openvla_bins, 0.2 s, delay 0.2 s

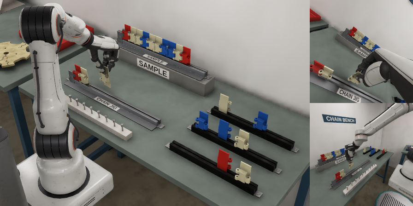R -214 -152 1797, 7 77 63, 68 -50 54, 0, tips 21 55 177, 34 75 178, 9 76 178, -14 60 80, -31 59 72. Base. Camera 1097, -2 -80 -60

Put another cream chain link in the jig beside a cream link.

115 129 135 128 128 128 0 128 128 128 128 128 128 128 128 128 128 128 128 128 128 128 128 128 128
